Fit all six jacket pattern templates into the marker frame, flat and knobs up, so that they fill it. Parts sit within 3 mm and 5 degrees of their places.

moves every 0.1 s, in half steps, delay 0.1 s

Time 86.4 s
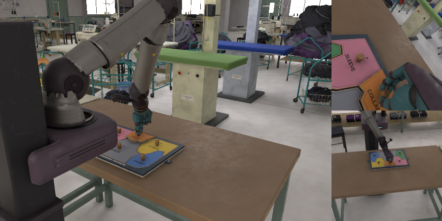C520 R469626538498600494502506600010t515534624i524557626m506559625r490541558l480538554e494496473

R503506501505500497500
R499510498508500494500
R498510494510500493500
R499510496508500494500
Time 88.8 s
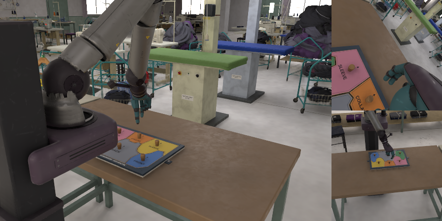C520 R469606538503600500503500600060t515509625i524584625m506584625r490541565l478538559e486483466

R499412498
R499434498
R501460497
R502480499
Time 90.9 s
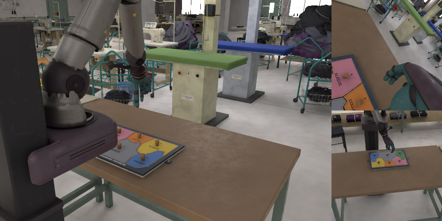C520 R469591538503600500503500600060t515509625i524584625m506584625r490541566l478539559e469468458

hold
hold
hold
hold
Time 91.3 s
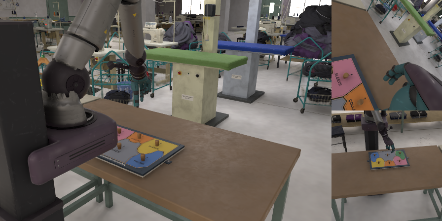C520 R469591538503600500503500600060t515509625i524584625m506584625r490541566l478539559e469468458

done
